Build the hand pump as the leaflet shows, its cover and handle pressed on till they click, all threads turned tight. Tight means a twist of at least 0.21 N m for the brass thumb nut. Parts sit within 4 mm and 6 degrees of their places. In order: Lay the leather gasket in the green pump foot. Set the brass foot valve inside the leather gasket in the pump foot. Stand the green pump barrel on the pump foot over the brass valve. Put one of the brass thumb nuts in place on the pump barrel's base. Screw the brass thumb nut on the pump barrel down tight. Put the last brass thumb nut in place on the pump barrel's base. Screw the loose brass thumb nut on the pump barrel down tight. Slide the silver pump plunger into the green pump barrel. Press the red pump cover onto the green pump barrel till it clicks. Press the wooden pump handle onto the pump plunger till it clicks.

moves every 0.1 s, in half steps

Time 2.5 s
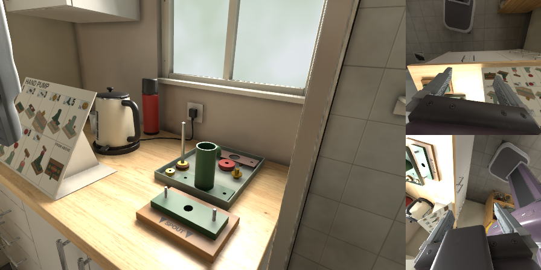C521 R474516267472590533482529406094e449422211 L412522336500600499429501570094e383425288

R499498499 L499498499
B500501498
B500503492
B501507485
B502511477
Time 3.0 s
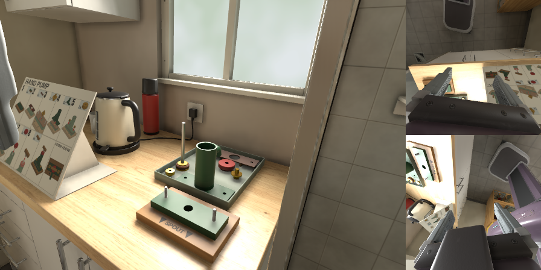C521 R474516266472590534480529406094e448422211 L414522336500600499430501572094e384425289

B502514469
B503517462
B503520456
B504523449
B504526443
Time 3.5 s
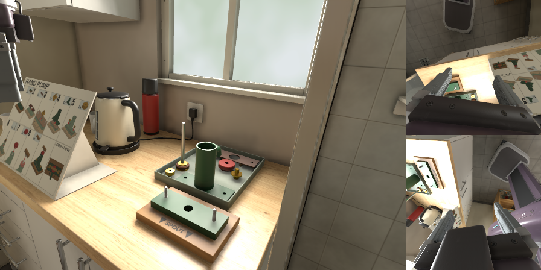C521 R473516261478590538464529411094e440422211 L427522341500600499444501583094e388425298

B505528438
B506530433
B506532428
R500500500 L500500500 B506534425
B507536422
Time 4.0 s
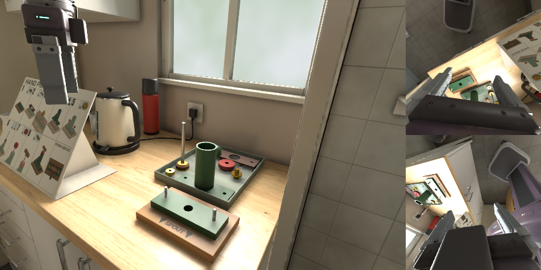C521 R471516254489590542442529424094e426422214 L447522343499600499468501595094e398425312

B507537419
B507537417
B508537417
B508537417
B507537418
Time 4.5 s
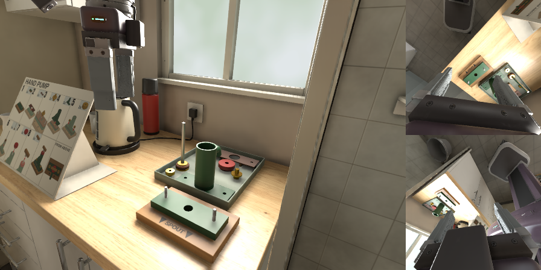C521 R467516247503590543421529446094e412422223 L472522339499600499499501600094e415425324

B507536419
B507535421
B507534424
B506533428
B506531431
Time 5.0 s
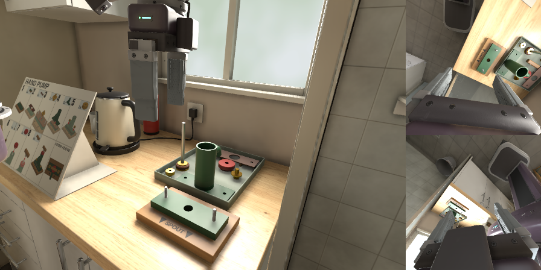C521 R461516241515590541409529470094e401422235 L492522329499600500527501596094e434425330

B505529436
B504527441
B504524448
B504521453
B503518460
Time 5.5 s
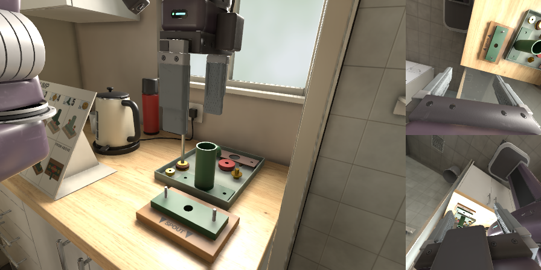C521 R456516239523590537405529490094e395422245 L504522318499600500546501589094e448425331

B502515467
B502511475
B501508482
B500504490
hold
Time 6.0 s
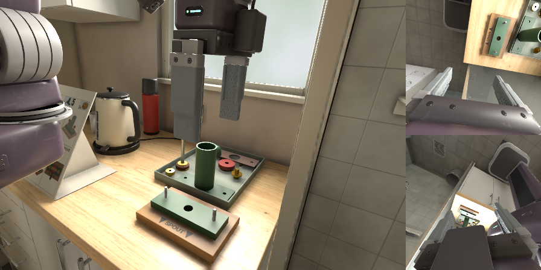C521 R454516238526590535404529497094e394422249 L508522314499600500553501585094e454425331

hold
hold
hold
hold
hold
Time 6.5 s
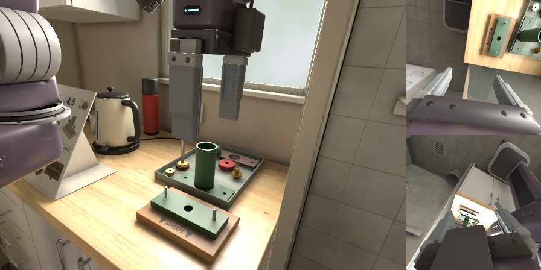C521 R454516238526590535404529497094e394422249 L508522313499600500553501585094e454425331

E512501
E537503
E570505
E602507
E627509
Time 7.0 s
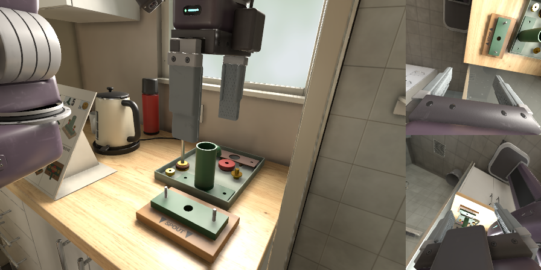C521 R454516238526590535404529497094e394422249 L508522313499600500553501585094e454425331

E641510
E643510
E633509
E611508
E579506
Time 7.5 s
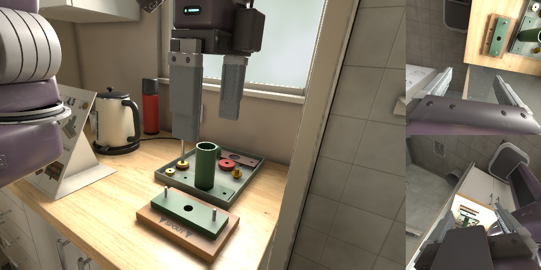C521 R454516238526590535404529497094e394422249 L508522313499600500553501585094e454425331

hold
hold
hold
hold
hold
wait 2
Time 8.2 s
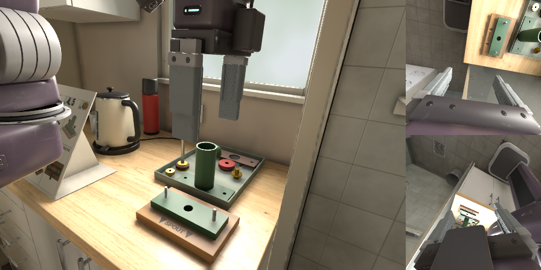C521 R454516238526590535404529497094e394422249 L508522313499600500553501585094e454425331

L506504516504508498500
L517512537510518495496
L533524564517534492500
L545532586524548489496
L550538601530558491500
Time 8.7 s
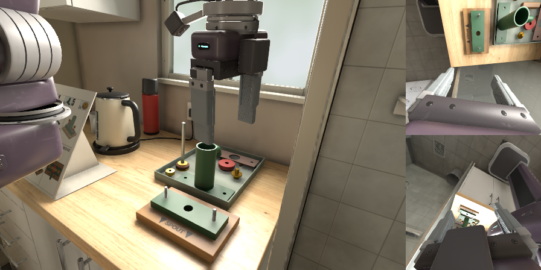C521 R454516238526590535404529497094e394422249 L516528328507599512575486565086e459427332

L551538606531564492496
L551536606531568496500
L550534608532570499495
L549534609532572499500
L547532608531572500496
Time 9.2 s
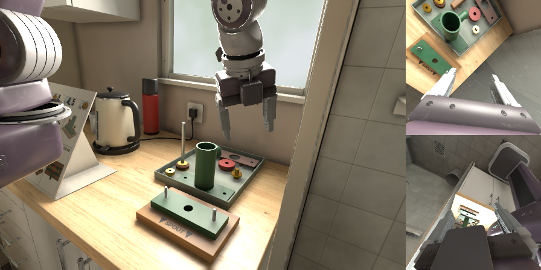C521 R454516238526590535404529497094e394422249 L531538357523593528597475502073e470432338

L544530609529570502500
L543528608528566501495
L539528610524564499500
L534528610522564500500
L529526611521564501500
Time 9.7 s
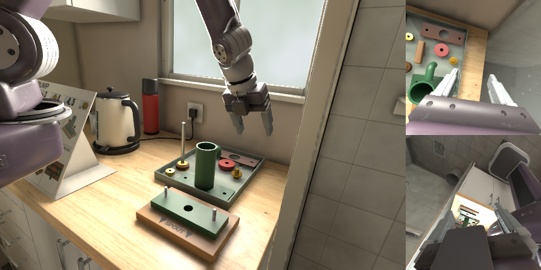C521 R454516238526590535404529497094e394422249 L542548386540587528579483441068e479441353

L523526612519564500500
L517528608516568501500
L511530602515572502500
L502532589515576502500
L493534574512578503500
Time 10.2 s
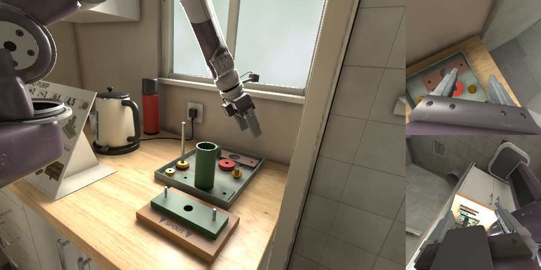C521 R454516238526590535404529497094e394422249 L547557412551586507524494403068e482454377

L485532557511578502500
L476532542508578503500
L469532530506574502500
L464530522504568500500
L470522514503552499500
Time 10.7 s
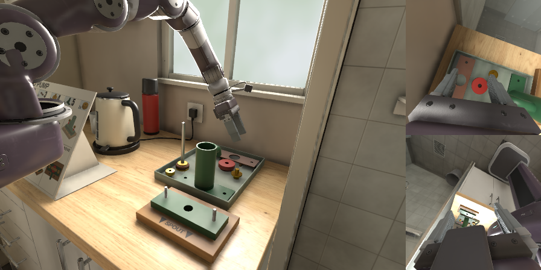C521 R454516238526590535404529497094e394422249 L540566422545587478457500410068e480470393

L477514507500534500500
L486506500500516500500
hold
L498496499
L500498500500500500500
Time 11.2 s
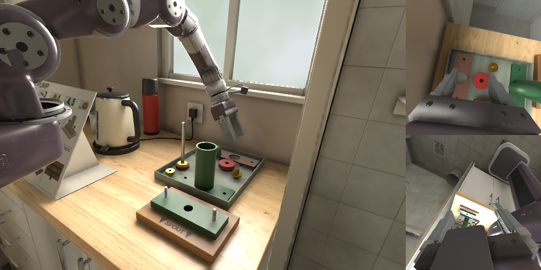C521 R454516238526590535404529497094e394422249 L538567423542587473447500415068e479474396

L500498500
hold
hold
hold
L498496496
L498494496
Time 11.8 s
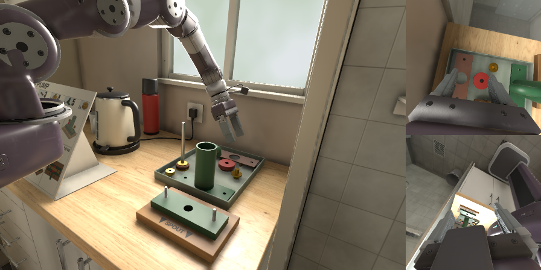C521 R454516238526590535404529497094e394422249 L538567423542587473447500415068e479474396

hold
hold
hold
L506510502
L516522505499500497500
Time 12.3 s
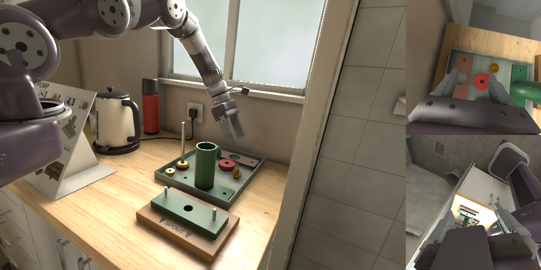C521 R454516238526590535404529497094e394422249 L539569423542586473447500415068e480475396

L528536508499500494500
L536544511497500493500
L537548509497500493500
L535546505497500493500
L529540499
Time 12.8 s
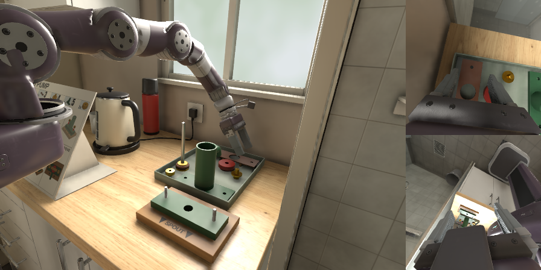C521 R454516238526590535404529497094e394422249 L548580425546584470446499416068e483493399

L521534492
L518528490
L516526489
L511522490
L507516493
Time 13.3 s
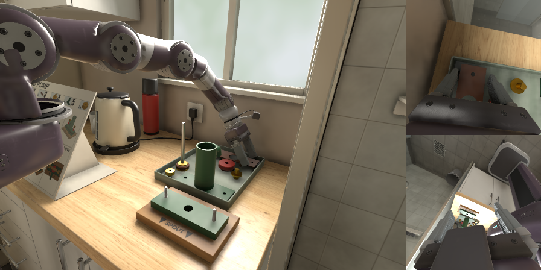C521 R454516238526590535404529497094e394422249 L553589423547583470446500416068e486504397

L503506495
hold
hold
hold
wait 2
L497498501
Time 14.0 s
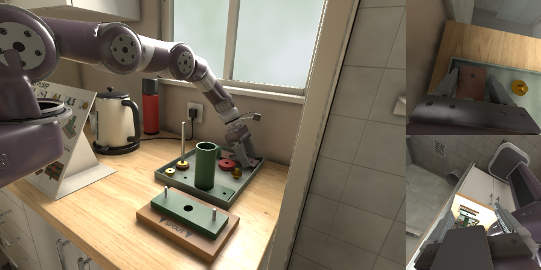C521 R454516238526590535404529497094e394422249 L554589423547583470447500415068e486505397

hold
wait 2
L498496499
L500496500501500498460
L500498500501500498460
L498498499500500500490
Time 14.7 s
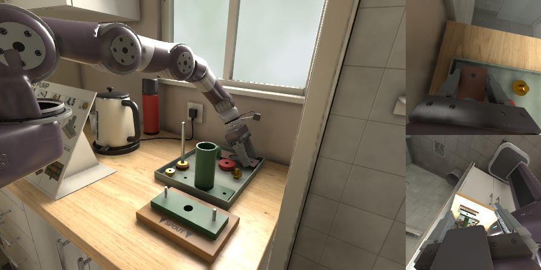C521 R454516238526590535404529497094e394422249 L554589423547583471447501415059e486506397

L499498497498500499490
L499494497498500499490
L497480498500500500500
L497462493
L496440473
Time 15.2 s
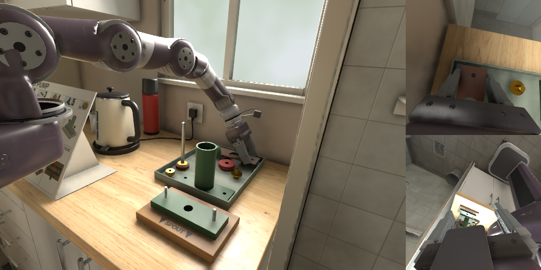C521 R454516238526590535404529497094e394422249 L554586423548583471447500415059e486501397

L493426448
L491418428
L493416415
L489416410
L486420406
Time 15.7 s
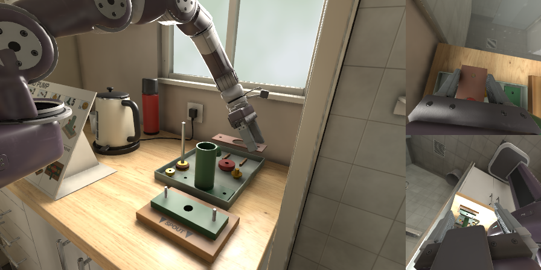C521 R454516238526590535404529497094e394422249 L552565404548583472447501415059e486470387

L480430402
L470440398
L459454393
L451468391
L445482393
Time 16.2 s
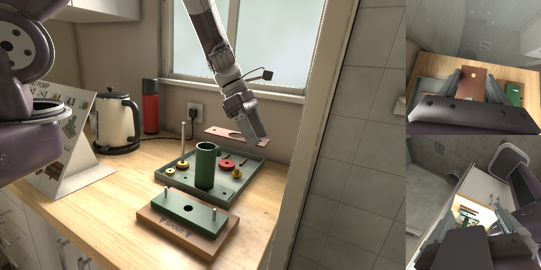C521 R454516238526590535404529497094e394422249 L544552380548583472447501415059e480449370

L439492395
L434504399497502501500
L428518404e481484459
Re500500500 L422540422e490504475
Re500500500 L418558443e490528486
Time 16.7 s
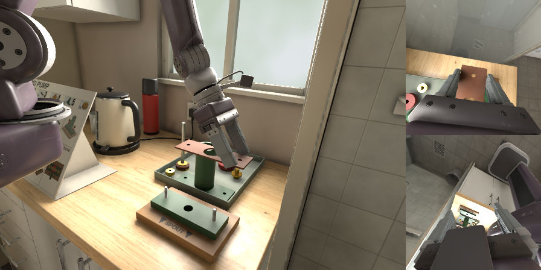C521 R454516238526590535404529497094e394422249 L525555352547583471447500415059e473443358

Re502500501 L423572468e485550498
Re501500498 L431576489e481562507
Re502500501 L448562500500500500500e482554510
Re500500500 L465542503e482538505
L480520502
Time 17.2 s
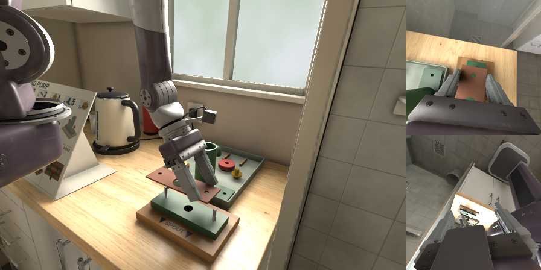C521 R454516238526590535404529497094e394422249 L509572349548583470447500415059e469456359

hold
hold
hold
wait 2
L500498500
hold
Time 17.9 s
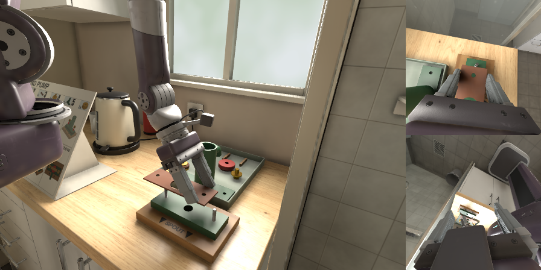C521 R454516238526590535404529497094e394422249 L509573349547583470447500415059e468457359

L500498500
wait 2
L512502484
Re500500500 L527504470e505512470
Re500500500 L525508471e499516468
L517510480e498518480
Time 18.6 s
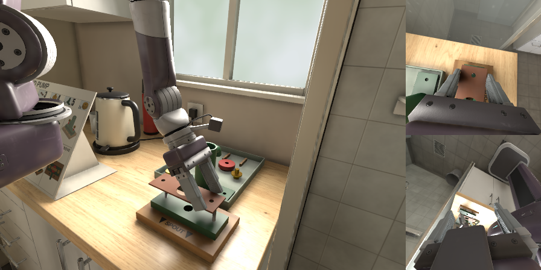C521 R454516238526590535404529497094e394422249 L513574344547583471447500415059e469459355

Re496504502 L508508488e499512490
hold
hold
L497498501
hold
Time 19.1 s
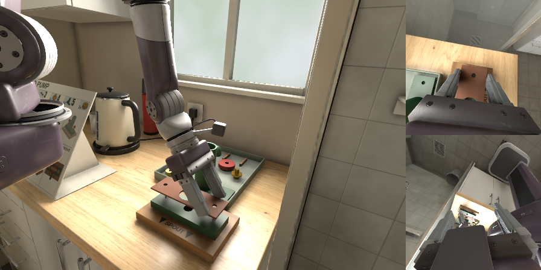C521 R454516238526590535404529497094e393423250 L514575343547583470447500415059e469461353

L498504499
L498512499
Re500498500 L499516502e496518500
Re500496500 L497514501e492518497
L497506501
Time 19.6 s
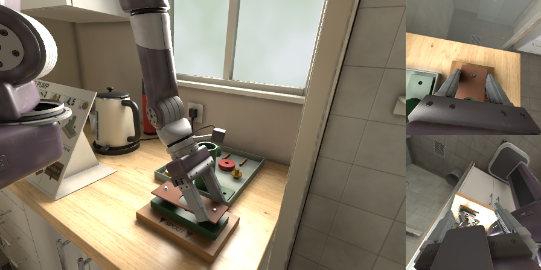C521 R454516238526590535404529497094e393423249 L514579343547583470447500415059e469464353

hold
hold
L498506499
L498514499
L498518499
L497514501
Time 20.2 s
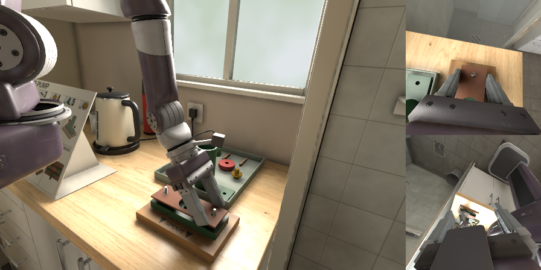C521 R454516238526590535404529497094e394423249 L514582343547583470447500415059e470467354

L497508501
hold
hold
L498500499500500500512
hold
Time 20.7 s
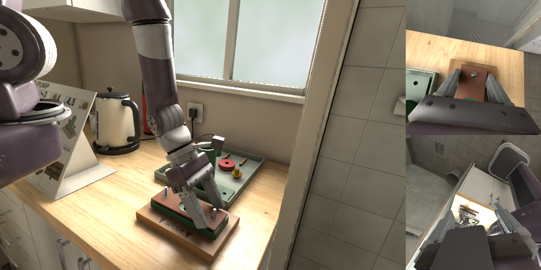C521 R454516238526590535404529497094e394423249 L514583343547583470446500416071e470468354

hold
L499498502
L496490502
L493472503
L500454507
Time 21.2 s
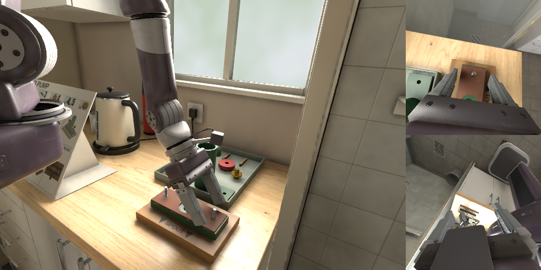C521 R454516238526590535404529497094e394423249 L514579344547583470447500415071e469466354

L517438514
L548438521500500500485
L584452528
L602470544500500500470
L598482565
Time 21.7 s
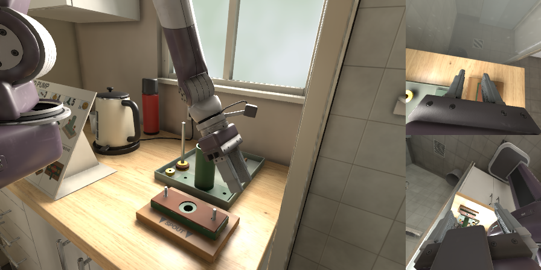C521 R454516238526590535404529497094e394423249 L533567352547583470446500416039e475457356

L575490579500488500493
L547496580502468501500
L525498566503450499500
L511500550503436499500
L503500540502428501500
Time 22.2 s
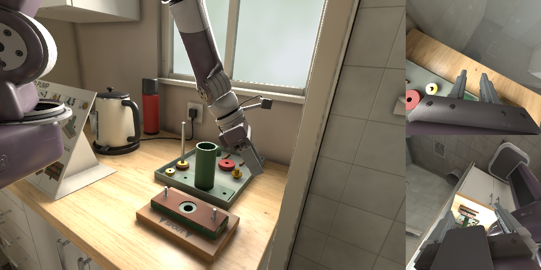C521 R454516238526590535404529497094e394423249 L543567370554584491484500401032e480459360

L500502538502426501500
L498504537502428501500
L492504535499428502500
L490502531499426502500
Re500498500 L488502530499426502500e475550468
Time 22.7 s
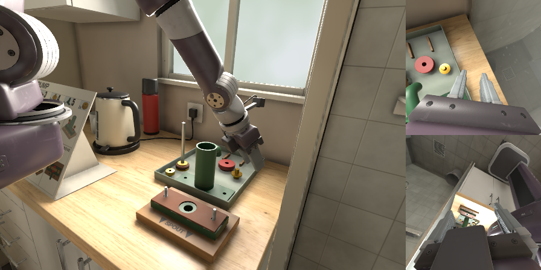C521 R454516238526590535404529497094e394423249 L543568378548585523543500410032e471468350

L486502529499428502500e508528484
L488504530499428502500e530514493
L488506530499428502500
L487506532499428502500
L485506531499428502500
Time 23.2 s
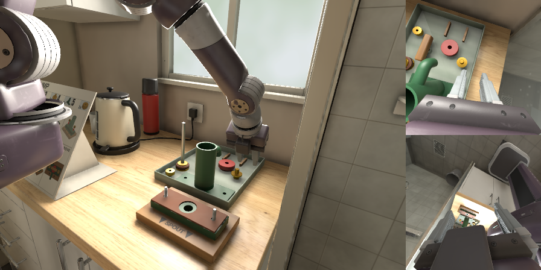C521 R454516238526590535404529497094e394422249 L540570388519586547593500463032e477474348

L482506531497432501500
L483504527498444499500
L486502522500458500500
L491500513500476500500
L496500507500490500500
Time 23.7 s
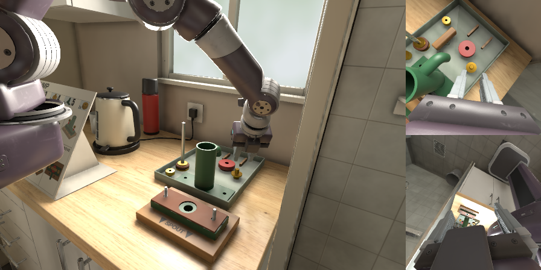C521 R454516238526590535404529497094e394422249 L538571394499587550600500502032e485480351

hold
hold
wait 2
L494510506
L493524515
L492538523501500498500
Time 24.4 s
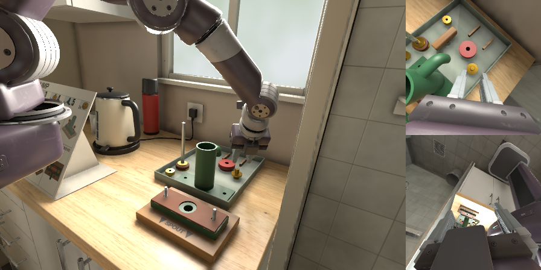C521 R454516238526590535404529497094e394422249 L537574395498587550600500503032e486482352

L492544528
L493546526
L495540523
L496528517
L498516511
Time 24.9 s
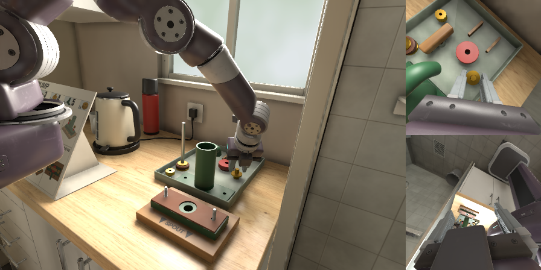C521 R454516238526590535404529497094e394422249 L537585401498587550600500503032e488490356

hold
L496500500
hold
hold
L498498499500502500468
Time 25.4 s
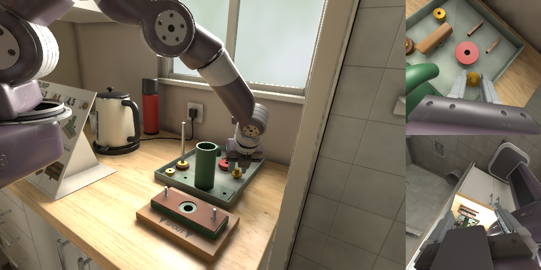C521 R454516238526590535404529497094e394422249 L537587402499587550600500503032e488491357

hold
hold
hold
L497494501
L497478498
L495460492
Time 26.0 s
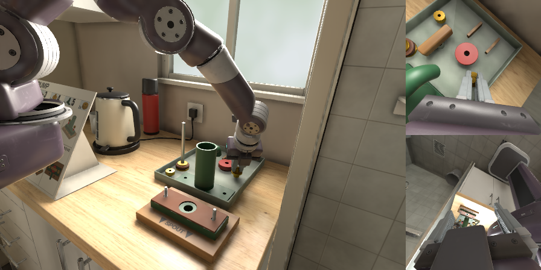C521 R454516238526590535404529497094e394422249 L537584402499587550600500502013e487490356

L491440470500502500500
L485426445500504500500
L480422423500508500500e458438454
Re501500498 L477422409500510500500e454438449
Re498500499 L478430401499512502500e463432450
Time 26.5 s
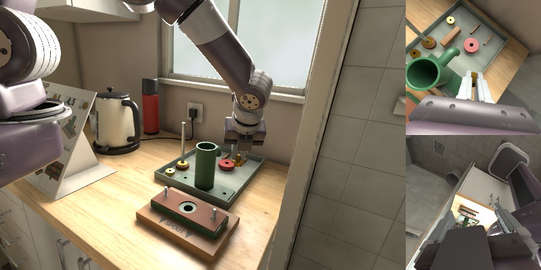C521 R454516238526590535404528497094e394422249 L532565384504586551600499495013e478474347

L478446396499514502500
Re498500499 L480484394499516502500e481464452
L471522396499516502500e490488456
Re501500498 L445540415499516502500e488486464
Re499500502 L416544439497514501500e481476474
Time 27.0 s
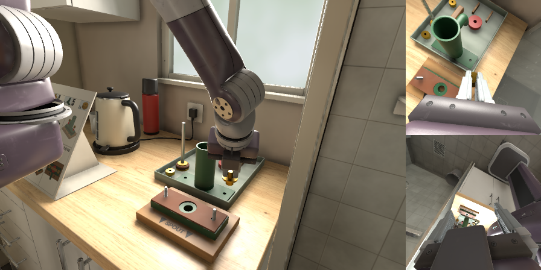C521 R454516238526590535404528496094e394422249 L524565361510586550598500481013e472465335

Re500502500 L398540456497512501500e475474479
Re498500499 L397530468499510502500e476480482
L419522479499506502500e480486487
Re503500499 L445514486499504502500e491492492
L471508493e496494495
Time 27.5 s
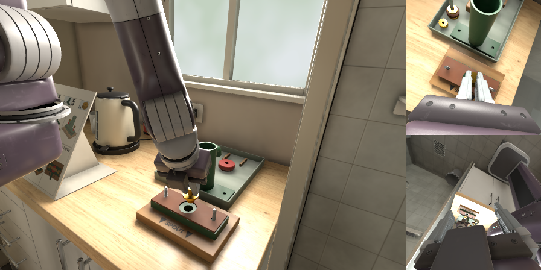C521 R453516238526590535404529497094e394422249 L501573353514586549596500473013e466460331

Le501498498
hold
hold
L496506502
L495512504
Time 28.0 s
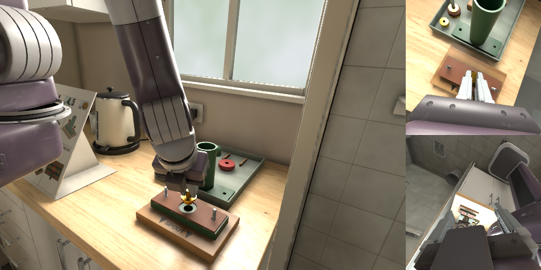C521 R454516238526590535404529497094e394422249 L501574353513586549596500474013e466460330

L496514502e510508499
L497514501e513508499
L500516500e511510498
L497516501e511514498
L497518501e513514499
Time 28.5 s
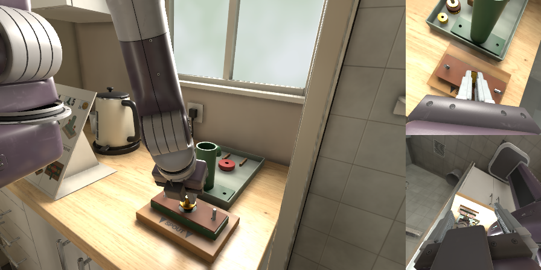C521 R454516238526590535404529497094e394422249 L500579354513586549596500474013e469464330

L498518499e515516498
L498512499
hold
hold
hold
L497498501500500500517
